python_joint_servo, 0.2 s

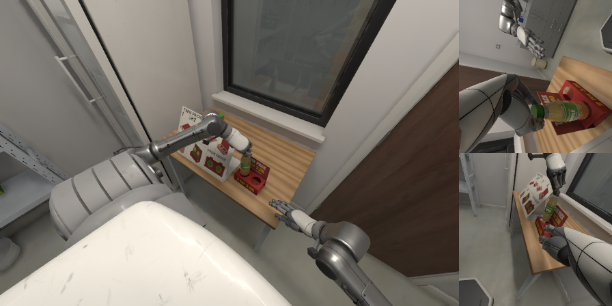R joints 28 31 -65 122 40 -61 23, 392 48 138, -25 12 -96, 45 89 0, 40, tips 30 104 101, 29 155 104, 4 166 110, -19 156 106. L joints -1 53 -1 122 78 -63 -76, 531 370 232, 56 1 -83, -2 100 0, 15, tips 15 -29 134, 16 -73 135, 7 -48 68, -11 -47 60. Torso joints 900. Base. Head 45 48. Camera 111 58 797, 47 47 -74, 71 -71 0
right.servo_j([0.483, 0.536, -1.137, 2.138, 0.691, -1.067, 0.402])
right.gripper.move(0.040)
right.move_thumb(0.030, 0.104, 0.101)
right.move_index(0.029, 0.155, 0.104)
right.move_middle(0.004, 0.166, 0.110)
right.move_ring(-0.019, 0.156, 0.106)
left.servo_j([-0.025, 0.928, -0.021, 2.137, 1.359, -1.094, -1.328])
left.gripper.move(0.015)
left.move_thumb(0.015, -0.029, 0.134)
left.move_index(0.016, -0.073, 0.135)
left.move_middle(0.007, -0.048, 0.068)
left.move_ring(-0.011, -0.047, 0.060)
torso.move(0.900)
base.move(0.000, 0.000, 0.000)
head.move(0.784, 0.834)

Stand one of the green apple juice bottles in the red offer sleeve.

right.move_thumb(0.031, 0.104, 0.101)
right.move_ring(-0.020, 0.156, 0.105)
left.servo_j([-0.027, 0.929, -0.020, 2.134, 1.364, -1.094, -1.331])
left.gripper.move(0.000)
left.move_thumb(0.015, -0.049, 0.128)
left.move_index(0.020, -0.054, 0.129)
